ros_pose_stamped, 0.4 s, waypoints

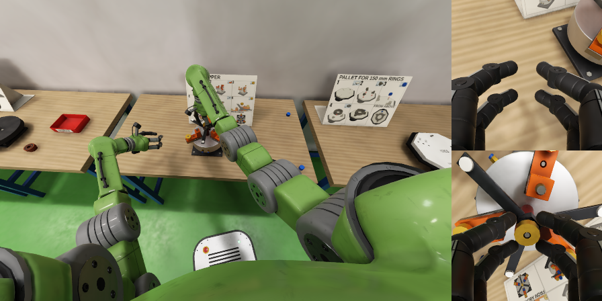R 661 -24 174, 0 0 -100, 84 54 0, 20, tips 18 -18 147, 18 18 147, -18 18 147, -18 -18 147. L 641 230 141, 61 -46 -64, -60 -80 0, 19, tips 18 18 147, 18 -18 147, -18 -18 147, -18 18 146. Base. Camera 104 -13 744, 55 -12 -83, -21 -98 0
right_pose: {position: {x: 0.6609, y: -0.0243, z: 0.1744}, orientation: {x: -0.481, y: -0.877, z: 0.001, w: 0.001}}
right_gripper: {position: 0.0205}
right_thumb: {thumb_x: 0.0182, thumb_y: -0.0182, thumb_z: 0.1469}
right_index: {index_x: 0.0184, index_y: 0.0182, index_z: 0.1467}
right_middle: {middle_x: -0.0184, middle_y: 0.0179, middle_z: 0.1468}
right_ring: {ring_x: -0.0184, ring_y: -0.0181, ring_z: 0.1467}
left_pose: {position: {x: 0.6411, y: 0.2299, z: 0.1414}, orientation: {x: 0.859, y: -0.288, z: 0.402, w: 0.135}}
left_gripper: {position: 0.0195}
left_thumb: {thumb_x: 0.0181, thumb_y: 0.0176, thumb_z: 0.1469}
left_index: {index_x: 0.0184, index_y: -0.0179, index_z: 0.1466}
left_middle: {middle_x: -0.0184, middle_y: -0.0180, middle_z: 0.1465}
left_ring: {ring_x: -0.0184, ring_y: 0.0179, ring_z: 0.1464}
base: {forward: 0.0000, left: 0.0000, turn_left: 0.000}

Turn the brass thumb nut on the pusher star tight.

right_pose: {position: {x: 0.6612, y: -0.0246, z: 0.1737}, orientation: {x: -0.113, y: -0.994, z: -0.002, w: 0.002}}
right_gripper: {position: 0.0157}
right_thumb: {thumb_x: 0.0181, thumb_y: -0.0142, thumb_z: 0.1469}
right_index: {index_x: 0.0184, index_y: 0.0152, index_z: 0.1467}
right_middle: {middle_x: -0.0184, middle_y: 0.0149, middle_z: 0.1468}
right_ring: {ring_x: -0.0184, ring_y: -0.0151, ring_z: 0.1467}
left_pose: {position: {x: 0.6414, y: 0.2299, z: 0.1412}, orientation: {x: 0.859, y: -0.288, z: 0.402, w: 0.135}}
left_gripper: {position: 0.0199}
left_index: {index_x: 0.0184, index_y: -0.0175, index_z: 0.1467}
left_middle: {middle_x: -0.0184, middle_y: -0.0183, middle_z: 0.1463}
left_ring: {ring_x: -0.0184, ring_y: 0.0180, ring_z: 0.1463}
base: {forward: -0.0002, left: 0.0000, turn_left: 0.000}
